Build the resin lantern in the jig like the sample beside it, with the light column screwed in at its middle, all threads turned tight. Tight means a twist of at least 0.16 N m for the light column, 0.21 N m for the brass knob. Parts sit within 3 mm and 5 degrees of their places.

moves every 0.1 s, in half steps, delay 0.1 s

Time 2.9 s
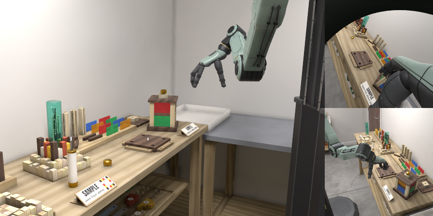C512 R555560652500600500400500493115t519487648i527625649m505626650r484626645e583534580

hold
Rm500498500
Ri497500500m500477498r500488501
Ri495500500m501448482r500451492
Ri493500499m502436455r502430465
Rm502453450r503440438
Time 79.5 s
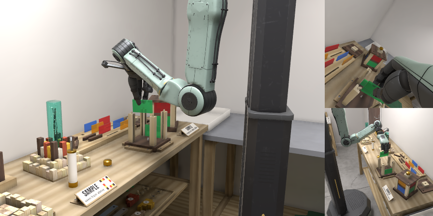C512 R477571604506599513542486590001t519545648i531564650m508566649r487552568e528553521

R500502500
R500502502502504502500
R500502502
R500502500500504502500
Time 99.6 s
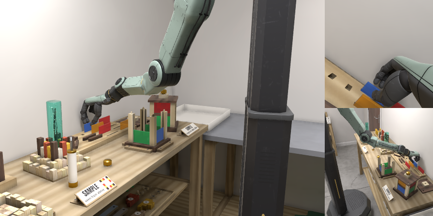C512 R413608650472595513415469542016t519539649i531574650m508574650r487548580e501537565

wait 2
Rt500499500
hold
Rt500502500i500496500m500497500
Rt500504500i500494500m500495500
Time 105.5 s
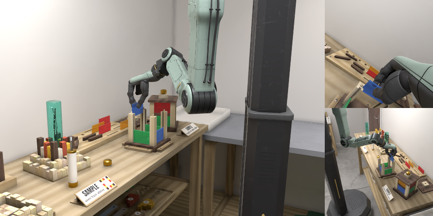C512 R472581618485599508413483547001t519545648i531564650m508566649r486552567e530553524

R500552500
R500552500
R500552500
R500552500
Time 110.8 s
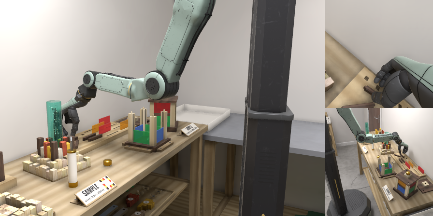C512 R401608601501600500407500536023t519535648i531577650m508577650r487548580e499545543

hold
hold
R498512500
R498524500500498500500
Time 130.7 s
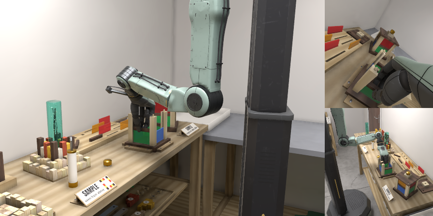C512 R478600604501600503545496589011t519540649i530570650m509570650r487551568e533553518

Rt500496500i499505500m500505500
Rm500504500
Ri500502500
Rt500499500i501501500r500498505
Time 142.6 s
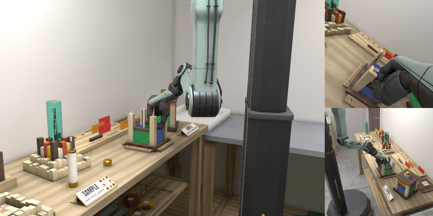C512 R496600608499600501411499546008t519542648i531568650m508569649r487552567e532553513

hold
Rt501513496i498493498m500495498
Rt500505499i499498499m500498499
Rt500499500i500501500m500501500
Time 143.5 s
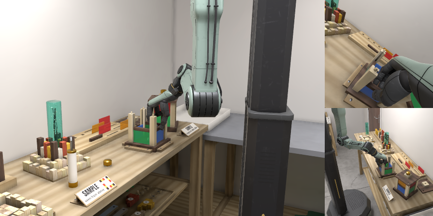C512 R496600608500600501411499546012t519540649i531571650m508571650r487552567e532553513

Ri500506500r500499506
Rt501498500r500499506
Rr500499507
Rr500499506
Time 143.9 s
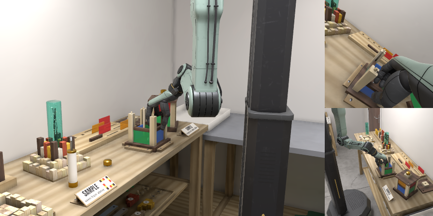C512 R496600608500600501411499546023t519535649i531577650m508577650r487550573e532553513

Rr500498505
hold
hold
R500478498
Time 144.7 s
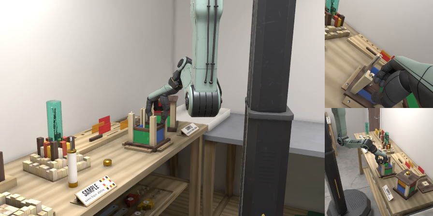C512 R496589608500600502411499546023t520535649i531577650m508577650r487548579e531553515

R494436501
R476448501
R454462504
R428480508
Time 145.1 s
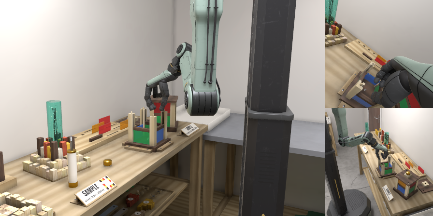C512 R492576608500600502411499546023t520535649i531577650m508577650r487548579e531553520

R408496511
R398506511
R398510511
R400512511
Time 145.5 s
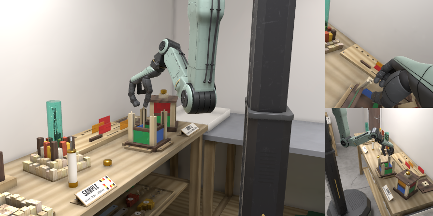C512 R471576610500600501411500546023t520535649i531577650m508577650r487548579e528553528

R400512511500500502500
R398512511
R400514511
R402522510500500502500
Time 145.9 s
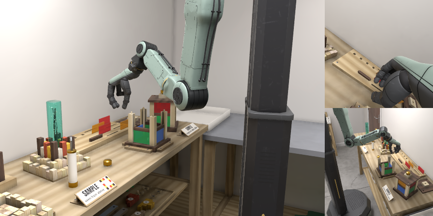C512 R449578613501600501411500546023t520535649i531577650m508577650r487548579e520551536

R408536511
R426558509500500502500
R444578505
R464590504500500502500
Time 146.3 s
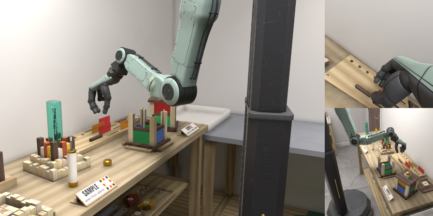C512 R430588614501600500411501546023t520535649i531577650m508577650r487548579e512549541

R482592502
R494574501
R502552500
R504528499
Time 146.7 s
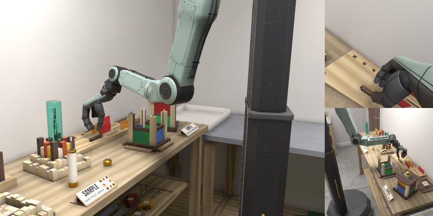C512 R426606615501600500411501546023t520535649i531577650m508577650r487548579e512549541

R502510500
hold
hold
R500512500
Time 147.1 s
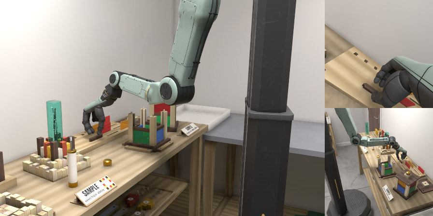C512 R426608615500600500411500546023t520535649i531577650m508577650r487548579e512549541

R500524500
R500526500
R500522500
hold
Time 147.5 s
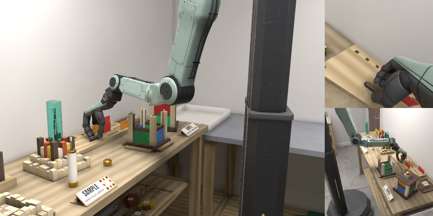C512 R426613615500600500411500546023t520535649i531577650m508577650r487548579e512549541

R500502500
hold
hold
Rt500504500i500496500m500496500
Rt500505500i500495500m500495500
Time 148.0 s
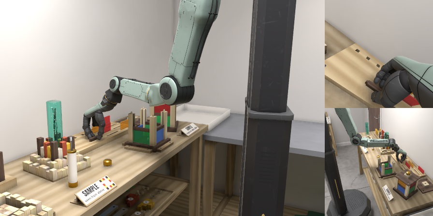C512 R426613615500600500411500546022t520535649i531576650m508576650r487548579e512549541

Rt500505500i500495500m500495500
Rt500505500i500494500m500495500
Rt500505500i500494500m500495500
Rt500506500i500494500m500495500
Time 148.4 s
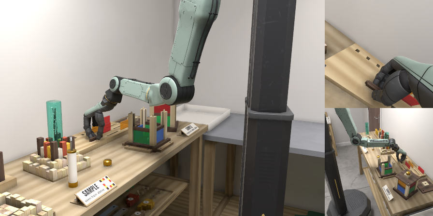C512 R426613615500600500411500546011t520540649i531569650m508570650r487548579e512549541

Rt500503499i500498499m500499499
Rt501509497i499496498m499497498r500500499
Rt501516494i498493497m499494496r500500496
Rt502520493i498491497m499492496
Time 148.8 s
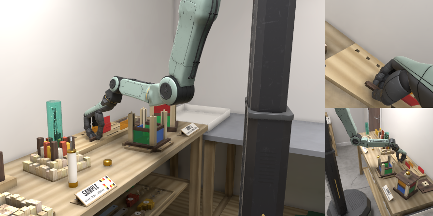C512 R426613615500600500411500546008t520541649i531568650m508569650r487548578e512549541

R500490500r500500496
R502468500t502518494r500500497
R513442501r500500497
R529424502r500501497
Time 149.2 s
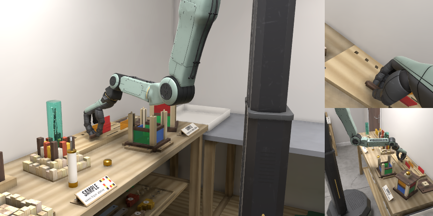C512 R428606615500600500411500546008t520542648i531569650m508569649r487548573e513550540

R548418503
R565422508500498502500r500501497
R578430509
R584438509r500501497
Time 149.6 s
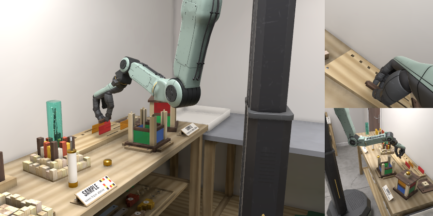C512 R441589616498600501411498545008t519542648i531568650m508569649r487550570e519551537

R588442509500498500500
R588442509
R586448509500500500500i498490496r499502499
R584456509
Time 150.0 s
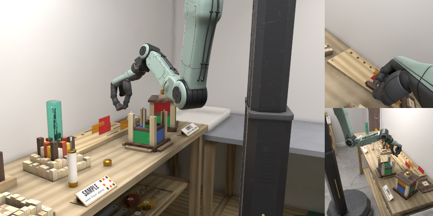C512 R460577618497600502411496545008t519542648i531568650m508569649r487551568e524552535

R571478506
R548506505500498498500
R527526502
R511532502
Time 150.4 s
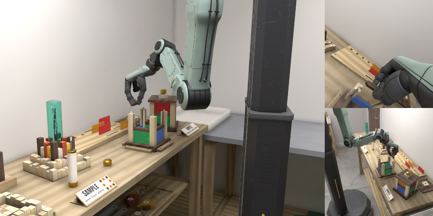C512 R472576619497600502410496544007t519542648i531568650m508569649r486552567e527552533

R502524500
R500510500
hold
hold
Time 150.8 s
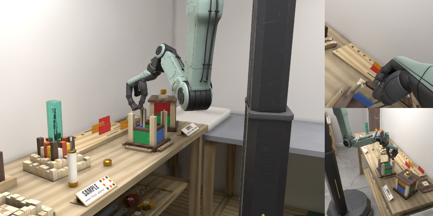C512 R472580619498600502410497544007t519542648i531568650m508569649r486552567e527553532

R500500500500502500500
R498504500
R498506500498504498500
R500506500
R500506500500504498500
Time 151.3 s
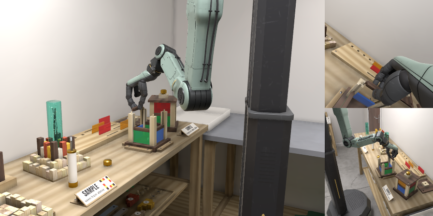C512 R472580620498600501411498546007t519542648i531568650m508569649r486552567e527553532

R500508500
R500510500
R500512500
R500510500
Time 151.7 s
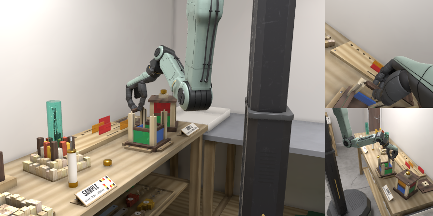C512 R472582620499600501412499547007t519542648i531568650m508569649r486552567e527553532

R500506500
hold
hold
R500502498
R500516500
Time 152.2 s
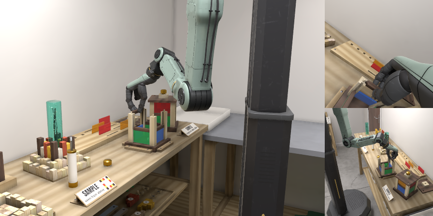C512 R472584620499600501412499547007t519542648i531568650m508569649r486552567e527553531

R500532500
R500542500
R500546500
R500544500
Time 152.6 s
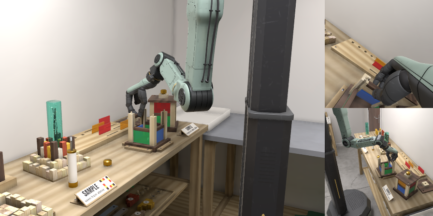C512 R472591620499600501412499547007t519542648i531568650m508569649r486552567e528553529

R500538500
R500528498
R502520498
R502510500
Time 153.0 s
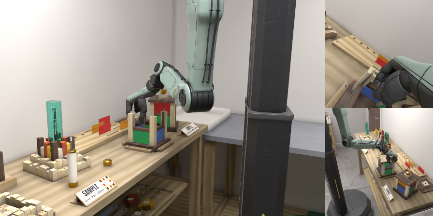C512 R472599620499600501412499547007t519542648i531568650m508569649r486552567e528553528

hold
hold
hold
Rt501509497i499495498m500496498
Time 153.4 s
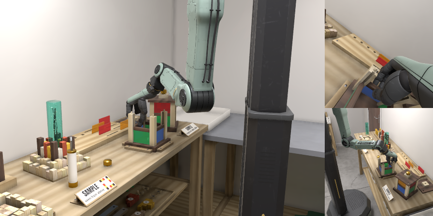C512 R472600620499600501412499547008t519542648i531568650m508569649r486552567e528553528

Rt501500500i500499500m500499500
Rt500499500i500501500m500501500
hold
Rt500500499i500501500m500501500
Ri500501500m500501500
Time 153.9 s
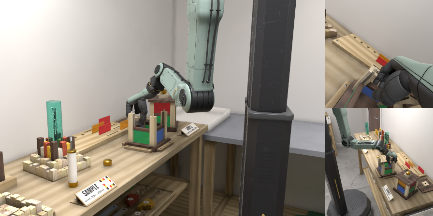C512 R472600620499600501412499547011t519540649i531570650m508571650r486552567e528553528

Rt500496500i500506500m500505500r500500501
Rt500494500i500507500m500506500r500498505
Rr500499506
Rt500498500r500499506
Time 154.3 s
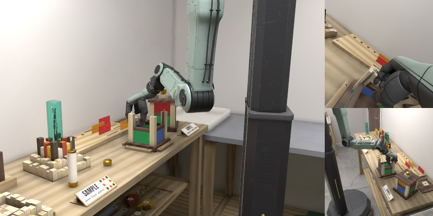C512 R472600620499600501412499547021t519535648i531576650m508576650r486551570e528553528

Rr501499506
Rr501498505
Rt500501500r501498504
Rr500499503
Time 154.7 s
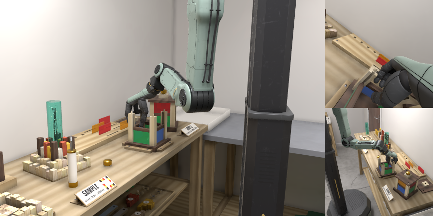C512 R472600620499600501412499547023t519534648i531577650m508577650r487549578e528553528

hold
R500486500
R500462500
R500444500
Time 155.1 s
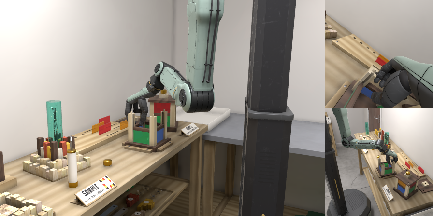C512 R472596620499600501412498547023t519535648i531577650m508577650r487548580e528553528

R500434500
R500432498
R502432498
R512444483
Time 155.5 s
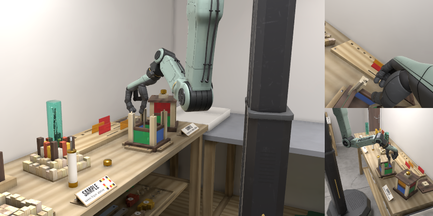C512 R472581619499600501412498547023t519535648i531577650m508577650r487548580e527553531

R530464460
R539482448
R537492448
R525500464498500498500
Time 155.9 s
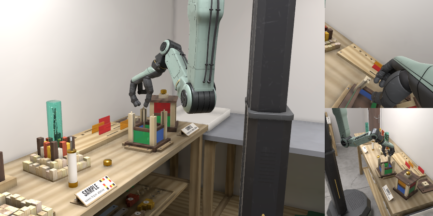C512 R480575609499600502412498547023t519535648i531577650m508577650r487549580e530553523

R509502486
hold
hold
hold
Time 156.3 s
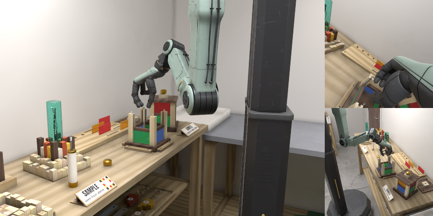C512 R481575608499600501412499547023t519535648i531577650m508577650r487549580e531553521

hold
B499500498
B499500493
B498500488
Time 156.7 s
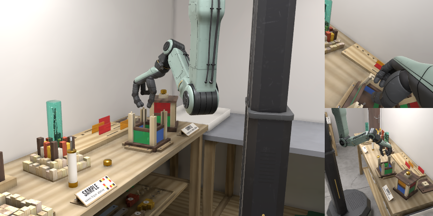C512 R482575608499600501412499548023t519535648i531577650m508577650r487549580e531553522

B496500484
B495500479
R504500499 B495500475
B494500471
